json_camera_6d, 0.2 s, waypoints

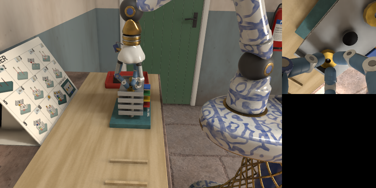R -34 -31 786, -2 89 45, 98 -6 17, 16, tips 0 -15 144, 14 7 144, -13 10 145. Base. Camera 487, 2 -89 -45
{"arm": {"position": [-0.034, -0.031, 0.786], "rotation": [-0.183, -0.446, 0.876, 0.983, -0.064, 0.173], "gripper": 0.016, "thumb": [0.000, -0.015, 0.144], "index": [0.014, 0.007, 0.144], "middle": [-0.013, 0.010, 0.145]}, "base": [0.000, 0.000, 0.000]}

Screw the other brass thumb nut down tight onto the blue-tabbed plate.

{"arm": {"position": [-0.034, -0.029, 0.787], "rotation": [-0.168, -0.445, 0.879, 0.985, -0.057, 0.160], "gripper": 0.001, "thumb": [0.000, -0.006, 0.140], "index": [0.000, 0.000, 0.136], "middle": [0.001, 0.000, 0.136]}, "base": [0.000, 0.000, 0.000]}
